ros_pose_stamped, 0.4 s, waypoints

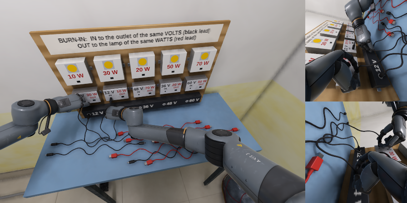R 604 229 72, 66 17 -73, -4 98 19, 1, tips 16 33 107, 25 57 110, 6 45 63, -14 43 56. L 575 370 177, 67 12 -73, -37 91 -19, 1, tips 16 -33 107, 25 -57 109, 6 -45 64, -14 -43 57. Base. Camera 131 3 671, 70 2 -72, 3 -100 0
right_pose: {position: {x: 0.6035, y: 0.2294, z: 0.0719}, orientation: {x: 0.013, y: 0.931, z: 0.097, w: 0.353}}
right_gripper: {position: 0.0010}
right_thumb: {thumb_x: 0.0159, thumb_y: 0.0335, thumb_z: 0.1072}
right_index: {index_x: 0.0248, index_y: 0.0570, index_z: 0.1096}
right_middle: {middle_x: 0.0056, middle_y: 0.0449, middle_z: 0.0633}
right_ring: {ring_x: -0.0136, ring_y: 0.0432, ring_z: 0.0561}
left_pose: {position: {x: 0.5749, y: 0.3698, z: 0.1772}, orientation: {x: -0.211, y: 0.907, z: -0.020, w: 0.365}}
left_gripper: {position: 0.0014}
left_thumb: {thumb_x: 0.0160, thumb_y: -0.0329, thumb_z: 0.1070}
left_index: {index_x: 0.0248, index_y: -0.0566, index_z: 0.1092}
left_middle: {middle_x: 0.0056, middle_y: -0.0451, middle_z: 0.0639}
left_ring: {ring_x: -0.0136, ring_y: -0.0432, ring_z: 0.0568}
base: {forward: 0.0000, left: 0.0000, turn_left: 0.000}

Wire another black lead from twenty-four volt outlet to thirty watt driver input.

right_pose: {position: {x: 0.6095, y: 0.2315, z: 0.0739}, orientation: {x: 0.018, y: 0.930, z: 0.099, w: 0.354}}
right_gripper: {position: 0.0000}
right_thumb: {thumb_x: 0.0187, thumb_y: 0.0419, thumb_z: 0.1036}
right_index: {index_x: 0.0238, index_y: 0.0479, index_z: 0.1036}
right_middle: {middle_x: 0.0056, middle_y: 0.0450, middle_z: 0.0632}
right_ring: {ring_x: -0.0135, ring_y: 0.0433, ring_z: 0.0560}
left_pose: {position: {x: 0.5809, y: 0.3700, z: 0.1772}, orientation: {x: -0.213, y: 0.903, z: -0.016, w: 0.374}}
left_gripper: {position: 0.0004}
left_thumb: {thumb_x: 0.0186, thumb_y: -0.0416, thumb_z: 0.1032}
left_index: {index_x: 0.0238, index_y: -0.0486, index_z: 0.1042}
left_middle: {middle_x: 0.0056, middle_y: -0.0452, middle_z: 0.0638}
left_ring: {ring_x: -0.0135, ring_y: -0.0432, ring_z: 0.0569}
base: {forward: 0.0000, left: 0.0000, turn_left: 0.001}
